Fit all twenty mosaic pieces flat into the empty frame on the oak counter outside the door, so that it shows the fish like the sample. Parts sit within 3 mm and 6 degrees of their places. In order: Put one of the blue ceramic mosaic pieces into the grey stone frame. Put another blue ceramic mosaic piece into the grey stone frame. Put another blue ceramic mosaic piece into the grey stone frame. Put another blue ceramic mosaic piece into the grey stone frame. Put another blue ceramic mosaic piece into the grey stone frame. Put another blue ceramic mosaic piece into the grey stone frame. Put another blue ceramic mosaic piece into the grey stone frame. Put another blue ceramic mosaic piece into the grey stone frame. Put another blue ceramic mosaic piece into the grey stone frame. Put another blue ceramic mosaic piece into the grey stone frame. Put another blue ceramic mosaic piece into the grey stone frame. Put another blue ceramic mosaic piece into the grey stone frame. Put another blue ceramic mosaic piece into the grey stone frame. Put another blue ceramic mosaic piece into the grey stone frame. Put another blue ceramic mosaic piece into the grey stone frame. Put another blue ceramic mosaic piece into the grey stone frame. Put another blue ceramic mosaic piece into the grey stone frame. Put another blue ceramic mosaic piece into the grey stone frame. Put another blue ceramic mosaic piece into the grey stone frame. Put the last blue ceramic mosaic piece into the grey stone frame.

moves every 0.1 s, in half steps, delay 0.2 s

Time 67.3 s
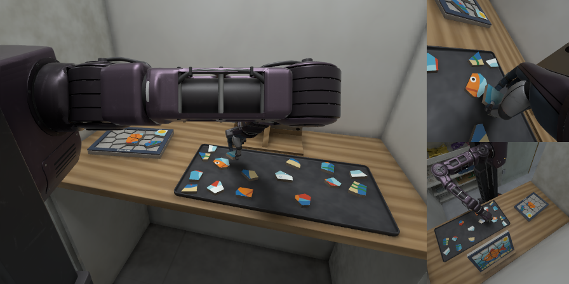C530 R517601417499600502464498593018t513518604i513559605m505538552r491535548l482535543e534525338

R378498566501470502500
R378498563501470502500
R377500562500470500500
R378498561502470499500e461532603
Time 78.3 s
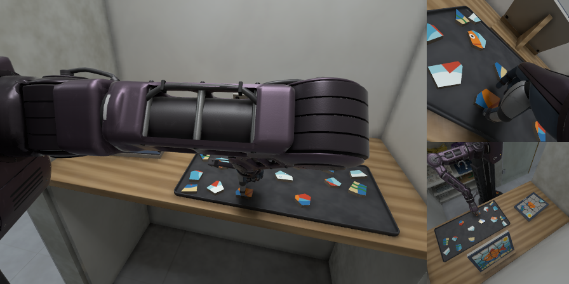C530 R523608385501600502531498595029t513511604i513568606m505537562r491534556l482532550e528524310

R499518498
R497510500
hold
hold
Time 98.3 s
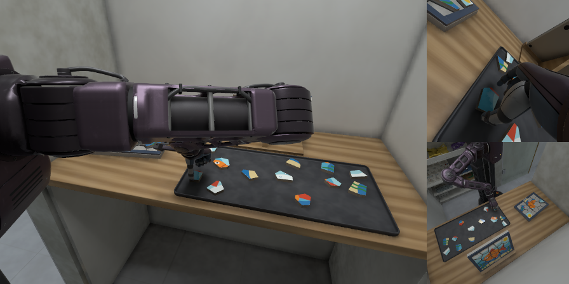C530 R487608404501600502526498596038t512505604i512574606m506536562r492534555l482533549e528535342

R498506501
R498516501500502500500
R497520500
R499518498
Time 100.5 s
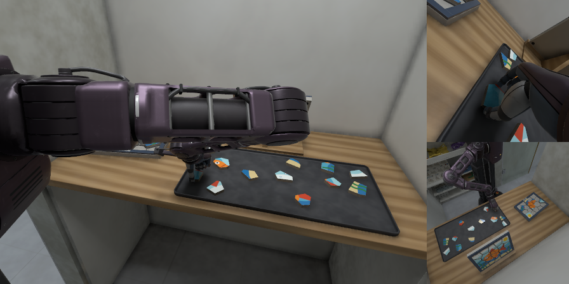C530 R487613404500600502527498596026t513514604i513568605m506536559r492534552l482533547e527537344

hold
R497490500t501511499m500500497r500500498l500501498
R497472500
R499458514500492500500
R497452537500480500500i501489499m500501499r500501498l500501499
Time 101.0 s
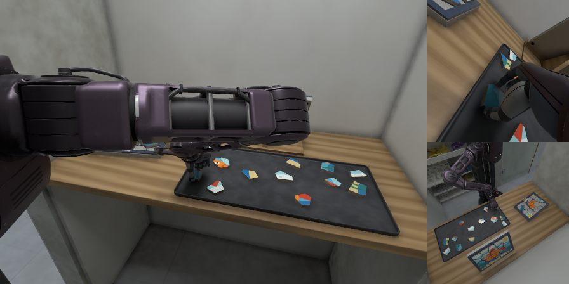C530 R487611404500600502527498596026t513513604i513568605m506536554r492534549l482534544e528536344

R494458565499462498500e499484514
R486466592499446498500e492482540
R478476607500436500500
R468486608500432500500r499501499
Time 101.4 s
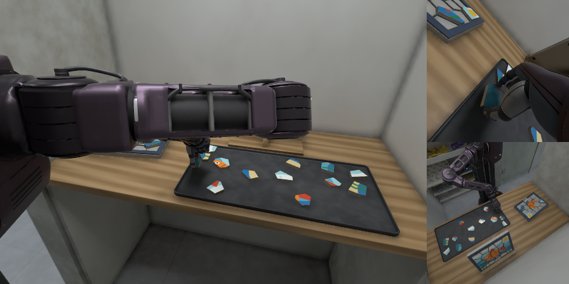C530 R486604410500600502514498599027t513513605i513568605m506537553r492534548l482535543e528534343

R459494597500432500500
R451498591502432499500
R441498586503432500500
R432498581503432500500
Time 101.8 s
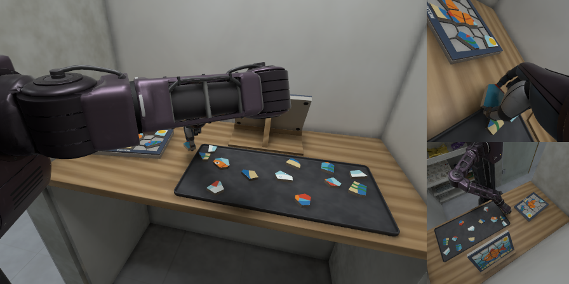C530 R479601434500600501463499593027t513513605i513568605m506537553r491535547l482535543e523531358

R420498572503430500500
R410498560502430499500
R405502551503434500500
R405508543503440500500
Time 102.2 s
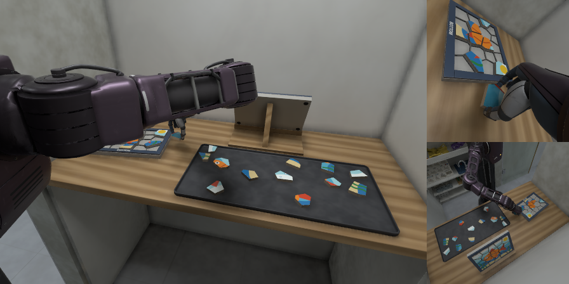C530 R466601450499600501425499566027t513513605i513568605m506537553r491535547l482535543e511533376

R421518530503452500500
R444526518502466499500
R471524506502482499500
hold
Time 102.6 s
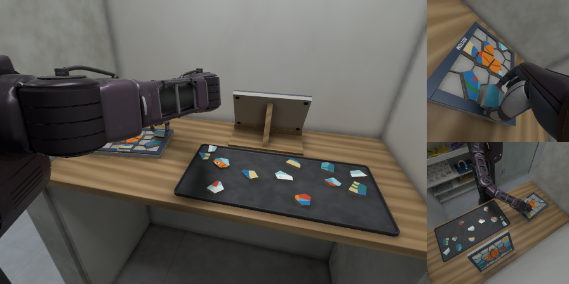C530 R448603458498600502406498533027t513513605i513568605m506537553r491535547l482535543e493541390

hold
R499498498
hold
hold
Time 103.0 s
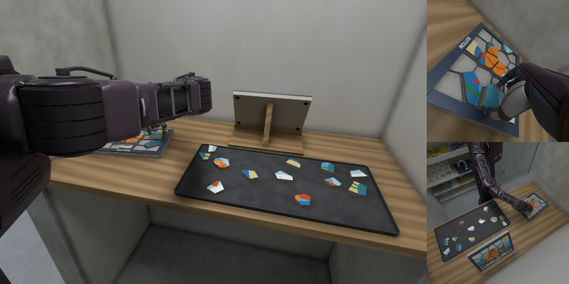C530 R446606458498600502404498528027t513513605i513568605m506537553r491535547l482535543e488544393

hold
R500498497
hold
hold
hold
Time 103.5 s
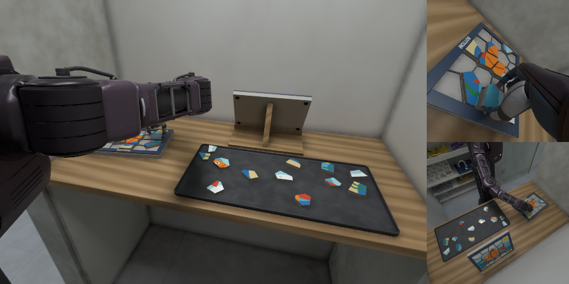C530 R446606458499600502404498528027t513513605i513568605m506537553r491535547l482535543e488544393

R499504498499500498500
R500512497
R497512497
R497506497t501509499i500492499r500501500
Rt500503500i500497500r500501500
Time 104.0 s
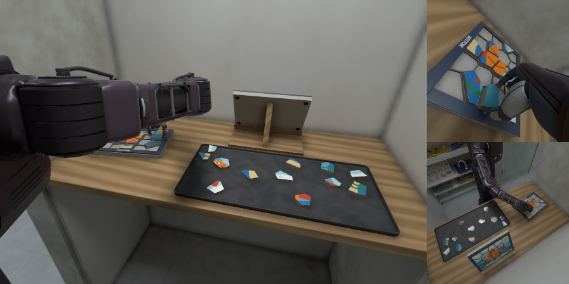C530 R447607458499600501404499528027t513513605i513568605m506537553r491535547l482535543e487545393

Rt500499500i500501500r500499500
Rt500497500i501503500r500499500
Rt500496500i500504500
Ri500503500
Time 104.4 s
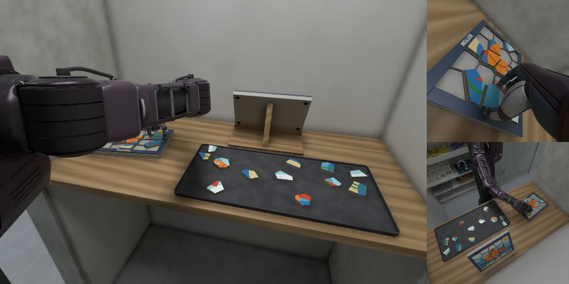C530 R446608458499600502404499529028t513512605i513569605m506537553r491536547l482535543e487545393

Rt500497500i499500500m500499503r500500502l500500501
Ri500499500m500500505r500499503l501498503
Ri500499500m500500505r500499506l501498504
Rm500500505l500499502
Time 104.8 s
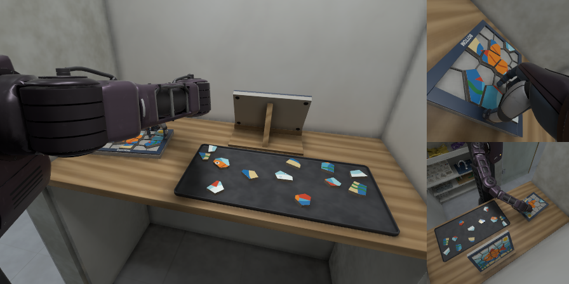C530 R446608458499600502404499529034t513509605i513572605m506537554r491535548l482535543e487545393

Rm500500504l500500501
Rm500500503r500500502l500500501
Rr500500502
Rl500500501
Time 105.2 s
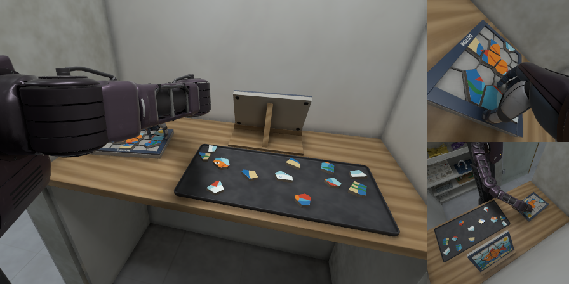C530 R446608458499600502404499529034t512508605i513572605m506537560r491534553l482533547e487545393

R499490498l500500501e500488506
R499472498l500500501
R511460491500506500500t500502500i500498500l501500502
R533464477500518500500t500506500i500493500m500500499r500500499l501500500
R563474460500532500500t500501500i500498500m500500501r500500501l501500501
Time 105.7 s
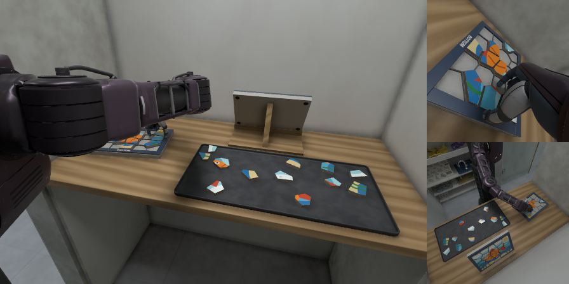C530 R446606458499600501404499528034t512508605i513572605m506537562r491534555l482533548e488543393

R593488443500548500500t500506500i500494500m499500500r500500499l500500499
R610494432498558501500t500500499i500501500m500500501r500500501l500500501e606464408
R617498428498562501500t500500499i500501500e597464398
R616498429500560500500t500498500i500502500e580470399
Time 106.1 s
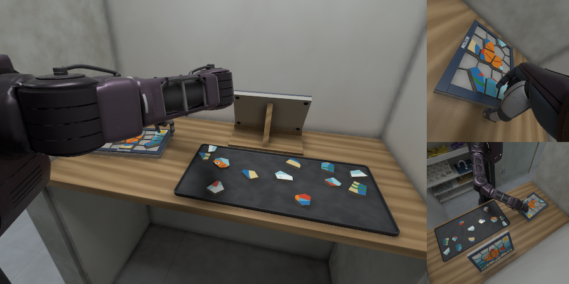C530 R458601452500600502412499547028t513511605i513567605m505537562r492534555l482533549e503537383

R618500432500560500500e567476399
R618498435498562501500
R619500437498562501500
R619498439500562500500
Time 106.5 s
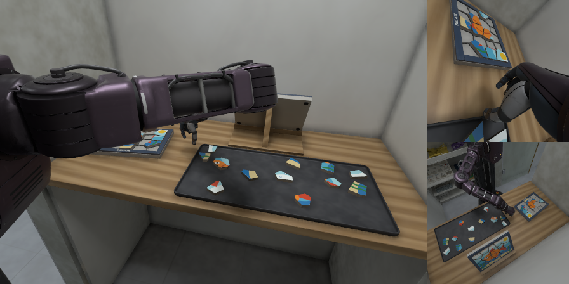C530 R482600438500600502439498579029t512511604i513567605m506537562r492534556l482533550e520531363

R620500441500562500500
R621500443500562500500
R624500446500562500500
R622498447500562500500
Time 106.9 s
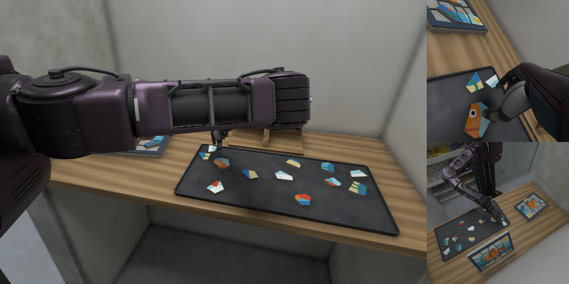C530 R507600426500600502478498598029t512511604i513567605m506537562r492534556l482533550e528530343

R625498450500562500500
R626500451499562498500
R625500453499562498500
R628498453499562498500
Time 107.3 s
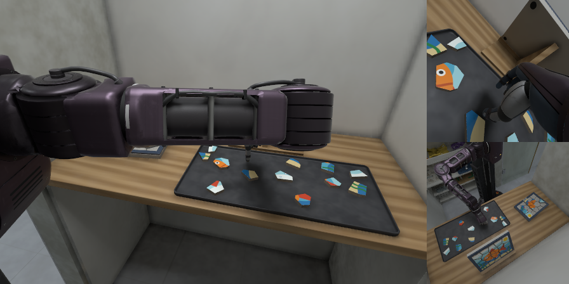C530 R532600415500600502521498598029t512511604i513567605m506537562r492534556l482533550e530531329

R627498456500562500500
R627502459500560497500
R627508461500560497500
R622516465499558498500
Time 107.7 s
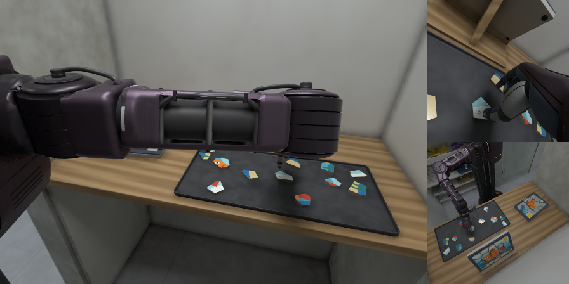C530 R558600405500600501560499580029t512511604i513567605m506537562r492534556l482533550e530530325

R615524469500556500500
R591530478500544497500
R558530488500528497500
R529524494500514497500
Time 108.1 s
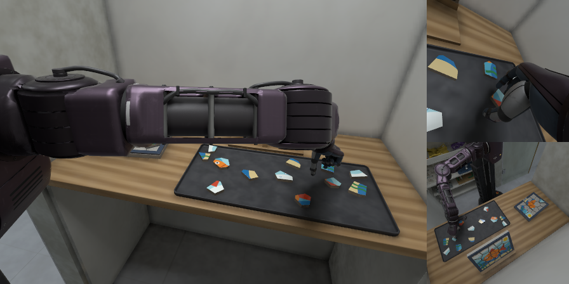C530 R583604398501600501587499550029t512511604i513567605m506537562r492534556l482533550e530531333

hold
R500502500499502498500
hold
hold
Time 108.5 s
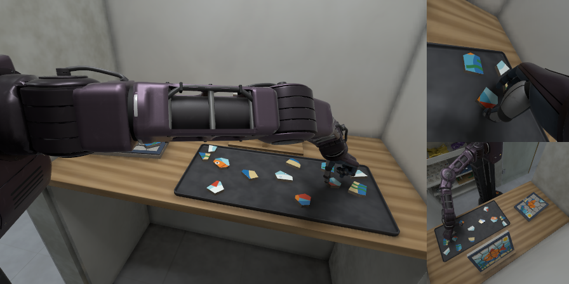C530 R591608396502600501592498538029t512511604i513567605m506537562r492534556l482533550e528534341

hold
hold
R493498501
hold
R493498501
